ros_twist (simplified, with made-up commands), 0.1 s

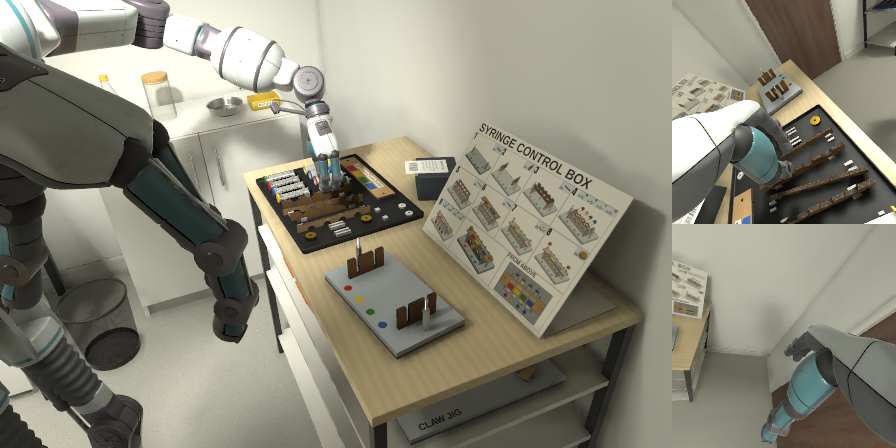R 591 -364 533, 0 0 -100, 100 0 0, 119, tips 21 -14 152, 30 130 154, 6 130 155. L 529 570 97, 0 0 -100, -53 85 0, 14, tips 21 -40 153, 34 -75 155, 9 -76 154. Base. Camera 770 -581 729, -16 82 -54, 99 15 -7

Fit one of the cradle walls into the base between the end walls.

right_twist: {linear: {x: 0.000, y: 0.000, z: 0.000}, angular: {x: 0.00, y: 0.00, z: 0.00}}
right_gripper: {position: 0.119}
right_thumb: {thumb_x: 0.000, thumb_y: 0.000, thumb_z: 0.000}
right_index: {index_x: 0.000, index_y: 0.000, index_z: 0.000}
right_middle: {middle_x: 0.000, middle_y: 0.000, middle_z: 0.000}
left_twist: {linear: {x: -0.004, y: 0.006, z: -0.015}, angular: {x: 0.00, y: 0.00, z: 0.00}}
left_gripper: {position: 0.014}
left_thumb: {thumb_x: 0.000, thumb_y: 0.000, thumb_z: 0.000}
left_index: {index_x: 0.000, index_y: 0.000, index_z: 0.000}
left_middle: {middle_x: 0.000, middle_y: 0.000, middle_z: 0.000}
cmd_vel: {linear: {x: 0.000, y: 0.000}, angular: {z: 0.00}}
